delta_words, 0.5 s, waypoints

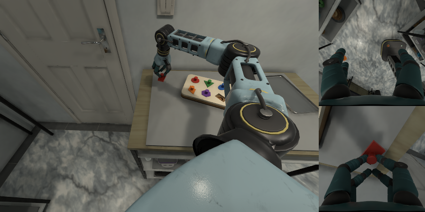R 11 449 608, -6 98 17, -94 0 -35, 12, tips 19 -14 131, 19 14 131, -19 8 129, -19 -8 129. L -532 303 -124, 0 100 0, 73 0 68, 112, tips 19 66 131, 19 -66 131, -19 -66 131, -19 66 131. Base. Head -43 51. Camera 549, 0 78 63, 100 0 0

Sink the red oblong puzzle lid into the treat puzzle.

R right 198 up 14 near 88 ccw 37 close 12t500505498i500492497m500500500r500500500 L right 1 up 1 B500500500
